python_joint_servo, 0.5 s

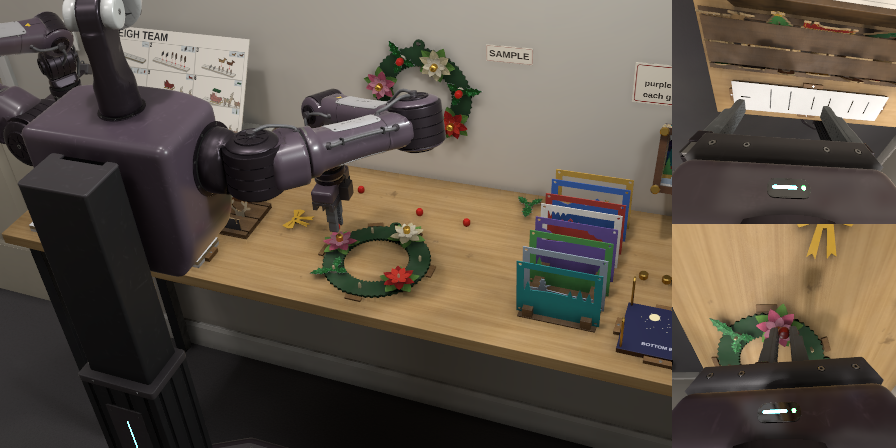R joints 86 46 -104 110 -74 -9 60, 415 -177 61, 0 0 -100, 100 6 0, 15. L joints -4 115 -3 117 -71 19 120, 372 424 209, 0 0 -100, 0 -100 0, 110. Torso joints 765. Base. Camera -967 -913 1242, 70 38 -60, 39 -91 -11
right.servo_j([1.492, 0.798, -1.820, 1.927, -1.297, -0.163, 1.054])
right.gripper.move(0.015)
left.servo_j([-0.072, 2.009, -0.059, 2.043, -1.243, 0.327, 2.101])
left.gripper.move(0.110)
torso.move(0.765)
base.move(0.000, 0.000, 0.000)

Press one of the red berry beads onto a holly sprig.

right.servo_j([1.482, 0.987, -1.929, 2.206, -1.242, -0.295, 1.687])
right.gripper.move(0.000)
left.servo_j([-0.077, 2.013, -0.053, 2.040, -1.243, 0.330, 2.101])
torso.move(0.764)
base.move(0.000, 0.000, -0.001)
